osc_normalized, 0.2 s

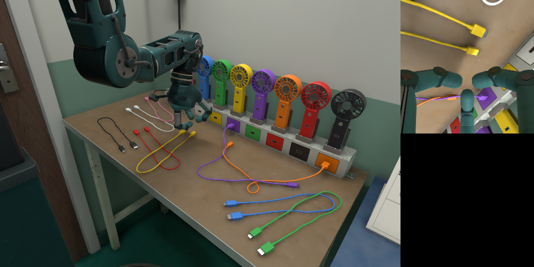R 397 71 67, 40 3 -92, 91 7 40, 16, tips 0 -16 136, 14 8 136, -14 8 136. Base. Camera -111 -419 439, 64 58 -50, 68 -73 1

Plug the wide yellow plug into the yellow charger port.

[-0.134, 0.171, -0.020, 0.004, -0.019, 0.069, 0.78, 0.000, 0.000, 0.000, 0.000, 0.000, 0.000, 0.000, 0.000, 0.000, 0.000, 0.000, 0.000]
